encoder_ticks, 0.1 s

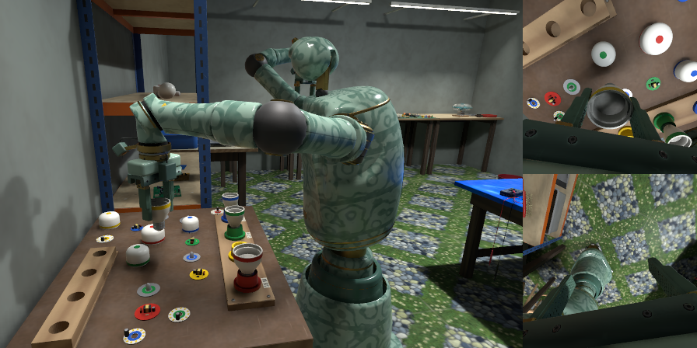R joints 144 19 45 111 1 124 31, 91 -520 337, 0 1 -100, -68 -73 -1, 110. L joints 125 55 -106 93 135 -108 41, 555 334 133, 1 0 -100, -51 -86 -1, 54. Torso joints 201. Base. Camera 357 1023 411, -4 -96 -27, -100 4 2
3689,2260,2556,3314,2055,3457,2396,110,3465,2674,837,3109,3588,817,2510,54,201,0,0,2048

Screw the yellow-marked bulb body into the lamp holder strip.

3690,2260,2556,3314,2056,3457,2396,110,3504,2719,809,3196,3591,822,2654,48,202,0,0,2048
